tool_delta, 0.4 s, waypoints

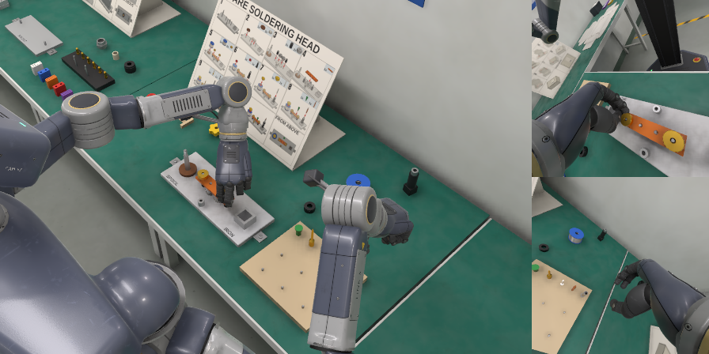R 194 905 652, 0 100 0, 74 0 67, 30, tips 15 24 124, 24 69 125, 6 69 125, -10 40 66, -22 39 59. L -90 1040 876, 0 100 -3, 1 3 100, 0, tips 8 -53 117, 26 -52 125, 9 -57 126, -10 -43 56, -22 -42 51. Base. Camera 1097, 0 74 67, 100 0 0

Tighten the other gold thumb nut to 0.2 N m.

R500500500500500500501t499500500i500501500m500501500r500500500l500500500 L501506500499500499515t503528506i500485501m497487499r501504507l500501505 B500500500
